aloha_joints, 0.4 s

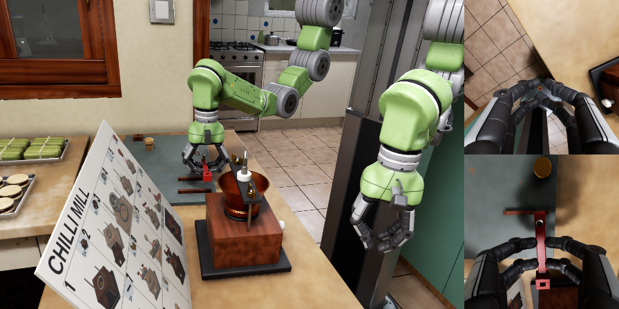R joints -9 4 39 73 114 155 -31, 521 -124 67, 0 0 -100, -90 44 0, 9, tips 18 -13 130, 18 12 130, -18 13 130, -18 -13 130. L joints 20 -25 79 62 111 158 -143, 435 328 117, 0 0 -100, 59 -81 0, 4, tips 18 10 147, 18 -10 147, -18 -10 147, -18 10 147. Torso joints 741. Base. Camera 935 569 490, -53 -74 -42, -82 57 5
[0.355, -0.430, 1.380, 1.080, 1.945, 2.755, -2.492, 0.03, 0.018, 0.010, 0.147, 0.018, -0.010, 0.147, -0.018, -0.010, 0.147, -0.018, 0.010, 0.147, -0.166, 0.076, 0.673, 1.267, 1.990, 2.702, -0.534, 0.07, 0.018, -0.013, 0.130, 0.018, 0.012, 0.130, -0.018, 0.013, 0.130, -0.018, -0.013, 0.130, 0.741, 0.000, 0.000, 0.000]

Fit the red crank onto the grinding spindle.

[0.355, -0.431, 1.381, 1.081, 1.946, 2.755, -2.492, 0.03, 0.018, 0.010, 0.146, 0.018, -0.010, 0.147, -0.018, -0.010, 0.147, -0.018, 0.010, 0.147, -0.291, 0.108, 1.116, 0.848, 1.822, 2.892, -0.595, 0.00, 0.018, -0.005, 0.125, 0.018, -0.001, 0.123, -0.018, 0.000, 0.122, -0.018, 0.001, 0.122, 0.741, 0.000, 0.000, 0.000]
